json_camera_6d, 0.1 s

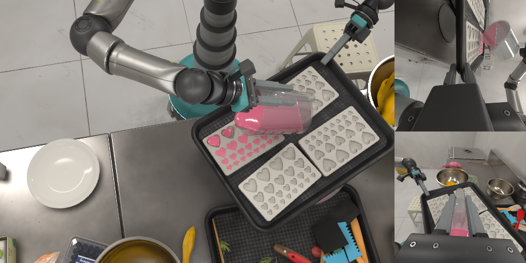R 198 -79 949, 90 4 43, 11 94 -32, 22. L 352 -193 1196, -65 75 10, -23 -7 -97, 17. Camera 1198, 2 -34 -94
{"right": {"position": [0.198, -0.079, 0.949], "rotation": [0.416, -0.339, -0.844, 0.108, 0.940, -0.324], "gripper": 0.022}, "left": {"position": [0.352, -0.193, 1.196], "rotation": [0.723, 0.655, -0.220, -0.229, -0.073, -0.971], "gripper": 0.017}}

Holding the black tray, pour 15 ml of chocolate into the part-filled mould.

{"right": {"position": [0.177, -0.070, 0.949], "rotation": [0.327, -0.344, -0.880, 0.110, 0.939, -0.326], "gripper": 0.000}, "left": {"position": [0.352, -0.193, 1.198], "rotation": [0.722, 0.657, -0.218, -0.229, -0.071, -0.971], "gripper": 0.014}}
